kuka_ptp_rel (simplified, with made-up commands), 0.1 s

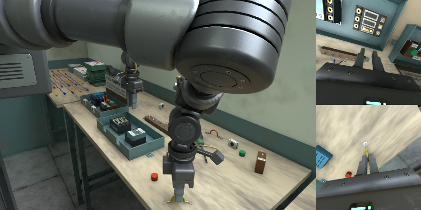R joints 87 56 -124 117 -58 -17 -6, 384 -377 849, -1 0 -100, -45 -89 0, 8. L joints 93 14 -113 109 -68 -4 16, 447 109 921, -1 1 -100, -20 98 1, 23. Torso joints 801. Camera 125 -730 1272, 44 82 -36, 88 -47 2

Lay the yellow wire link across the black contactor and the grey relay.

R: PTP_REL {A1 -0.28, A2 -0.05, A3 -0.05, A4 -0.22, A5 0.27, A6 -0.14, A7 -0.20}
R: GRIP(0.0)
L: PTP_REL {A1 -0.42, A2 0.82, A3 -0.70, A4 -5.38, A5 0.73, A6 1.62, A7 -4.10}
L: GRIP(25.5)
SET_torso({t1 2.0})
